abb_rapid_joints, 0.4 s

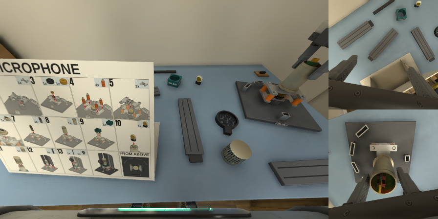R joints 112 67 -96 75 95 -106 99, 452 -470 168, 0 0 -100, -100 2 0, 58. L joints 135 38 -98 74 121 -103 -3, 464 197 361, 18 -18 -97, -71 -70 0, 110. Torso joints 294. Base. Head 0 50. Camera 117 0 362, 64 0 -77, 0 -100 0
T_ROB_R: MoveAbsJ [112.1,67.1,-96.1,74.9,94.6,-105.9,99.3], vmax, fine, tool0;
T_ROB_R: g_MoveTo 58.4;
T_ROB_L: MoveAbsJ [134.8,37.7,-98.1,74.5,121.2,-102.7,-3.2], vmax, fine, tool0;
T_ROB_L: g_MoveTo 110.0;
Set_torso [293.6];
Set_base [0.0,0.0,0.0];
Set_head [0.1,49.9];

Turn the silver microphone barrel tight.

T_ROB_R: MoveAbsJ [111.5,66.9,-95.6,74.6,94.4,-106.2,54.3], vmax, fine, tool0;
T_ROB_L: MoveAbsJ [134.8,37.8,-98.1,74.7,121.2,-102.6,-3.2], vmax, fine, tool0;
Set_torso [294.4];
